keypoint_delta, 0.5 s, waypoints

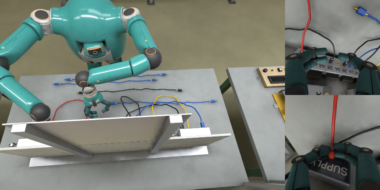R -458 870 161, -24 92 -29, 94 30 15, 8, tips 0 -14 130, 12 10 130, -12 12 132. L -194 812 283, 13 94 -31, 92 1 40, 23, tips 0 21 129, 12 -20 130, -12 -19 130. Base. Camera 931, 3 90 44, 100 -3 0

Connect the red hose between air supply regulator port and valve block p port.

R500500502484495497517505503t500492499i500510501m500508499 L500500500504499502496499499t500500500i500499500m500500500 B500500500
